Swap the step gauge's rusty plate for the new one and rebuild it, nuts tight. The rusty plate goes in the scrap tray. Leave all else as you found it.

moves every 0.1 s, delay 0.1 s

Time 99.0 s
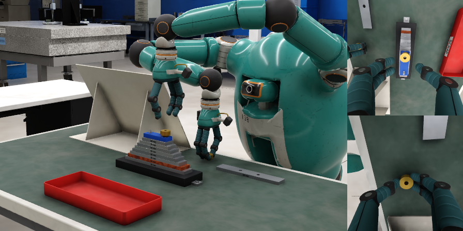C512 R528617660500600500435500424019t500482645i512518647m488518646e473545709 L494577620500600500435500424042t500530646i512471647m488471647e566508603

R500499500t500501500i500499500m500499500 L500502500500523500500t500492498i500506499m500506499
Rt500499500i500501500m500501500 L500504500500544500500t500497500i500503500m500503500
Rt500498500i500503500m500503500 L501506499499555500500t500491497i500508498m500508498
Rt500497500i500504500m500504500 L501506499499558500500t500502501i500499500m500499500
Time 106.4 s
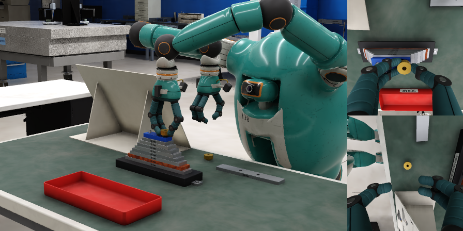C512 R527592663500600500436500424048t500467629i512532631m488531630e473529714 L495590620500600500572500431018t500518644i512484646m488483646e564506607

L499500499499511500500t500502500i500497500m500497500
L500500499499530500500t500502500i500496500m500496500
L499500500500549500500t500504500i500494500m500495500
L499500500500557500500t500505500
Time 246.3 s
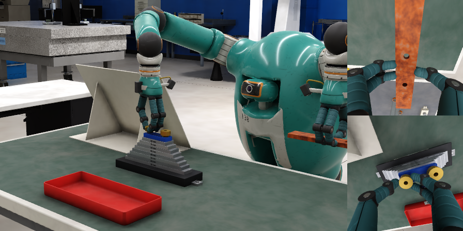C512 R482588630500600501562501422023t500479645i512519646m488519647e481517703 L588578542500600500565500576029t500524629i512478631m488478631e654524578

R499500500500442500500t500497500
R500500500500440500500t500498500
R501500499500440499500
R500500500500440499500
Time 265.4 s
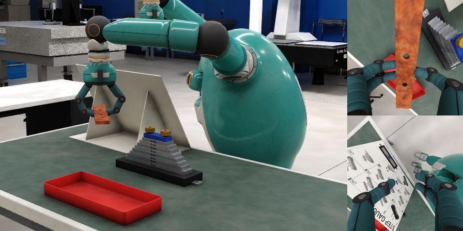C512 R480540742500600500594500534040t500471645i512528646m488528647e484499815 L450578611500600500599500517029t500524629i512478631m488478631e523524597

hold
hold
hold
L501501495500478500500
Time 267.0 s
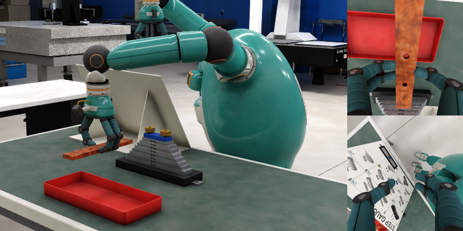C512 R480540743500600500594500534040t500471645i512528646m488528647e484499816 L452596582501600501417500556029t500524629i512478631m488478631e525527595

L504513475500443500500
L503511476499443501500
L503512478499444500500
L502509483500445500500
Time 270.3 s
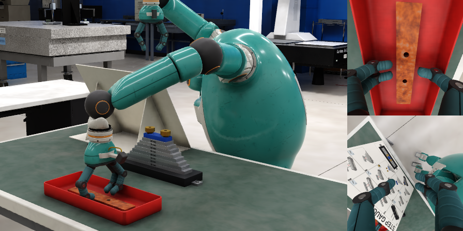C512 R480540743500600500594500534040t500471645i512528646m488528647e484498816 L455619567500600500434500424048t500533629i512468630m488468630e519534596

L500454501t500497501i500504500m500504500
L500447500t500487498i500512497m500512497
L500454500t500495501i500505500m500504500
L500469500t500491497i500507499m500507499
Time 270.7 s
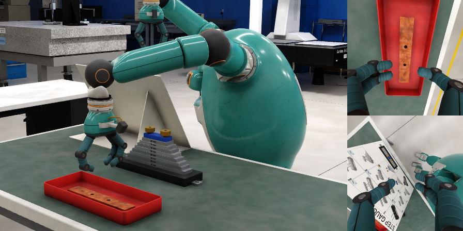C512 R480540743500600500594500534040t500471645i512528646m488528647e484498816 L455599567499600500434499425040t500529629i512472629m488472629e523529595

L500485500t500503501i500497502m500497502
L500495500
Lt500505501
L500500500
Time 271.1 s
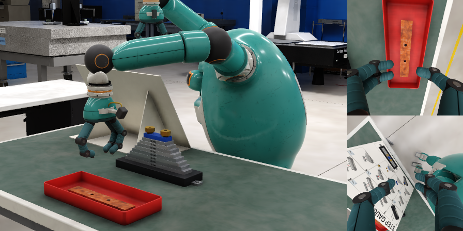C512 R480540743500600500594500534040t500471645i512528646m488528647e484498816 L455593568500600500434500424042t500530630i512471631m488471631e524527595

hold
hold
hold
hold
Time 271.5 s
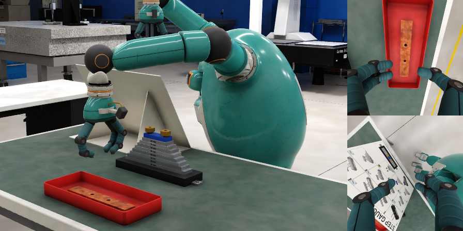C512 R480540743500600500594500534040t500471645i512528646m488528647e484498816 L455593568500600500434500425044t500531629i512470631m488470631e524527595

hold
hold
hold
hold
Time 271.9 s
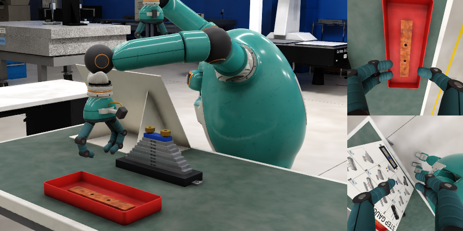C512 R480540743500600500594500534040t500471645i512528646m488528647e484498816 L455593568500600500434500425044t500531629i512470631m488470631e524527595

done
